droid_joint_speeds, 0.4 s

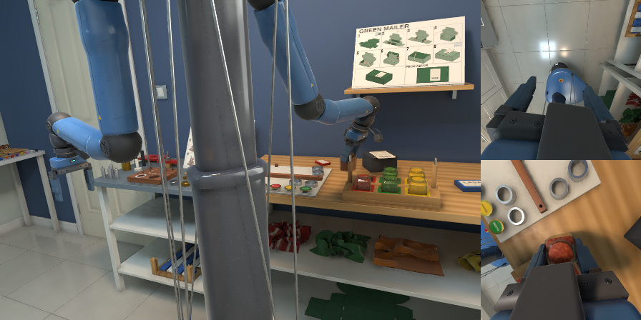R joints 76 19 70 20 -94 -100, 267 -641 916, 32 15 -94, 42 -91 0, 55. L joints 31 -7 111 0 -104 0, 345 375 946, 0 0 -100, 52 -86 0, 94. Torso joints 830. Base. Camera -803 215 1284, 91 -33 -26, -36 -93 -7

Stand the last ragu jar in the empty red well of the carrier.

[0.29, 0.22, -0.34, -0.15, -0.20, -0.96, 0.47, 0.00, 0.00, -0.01, 0.00, 0.00, 0.00, 0.00, 0.000, 0.000, 0.000, 0.000]
